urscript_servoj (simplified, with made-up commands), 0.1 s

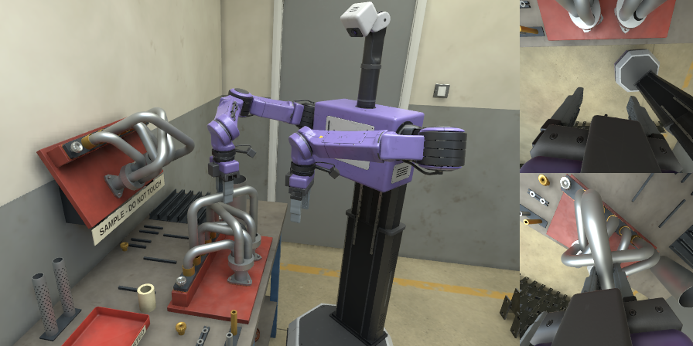R joints 105 27 76 83 -43 -103 87, 555 -105 1071, -1 0 -100, -3 -100 0, 27. L joints 109 35 75 117 -49 -96 48, 404 71 1051, 0 0 -100, -87 -50 0, 81. Torso joints 822. Base. Camera 1061 717 1523, -57 -74 -36, -79 61 2
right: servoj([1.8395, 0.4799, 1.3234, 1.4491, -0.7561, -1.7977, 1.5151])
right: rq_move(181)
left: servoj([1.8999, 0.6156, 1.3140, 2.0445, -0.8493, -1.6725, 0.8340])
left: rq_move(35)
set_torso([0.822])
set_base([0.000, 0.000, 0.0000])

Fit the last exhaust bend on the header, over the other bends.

right: servoj([1.8297, 0.4893, 1.3212, 1.4613, -0.7721, -1.7754, 1.5076])
right: rq_move(208)
left: servoj([1.9006, 0.6165, 1.3140, 2.0469, -0.8499, -1.6721, 0.8353])
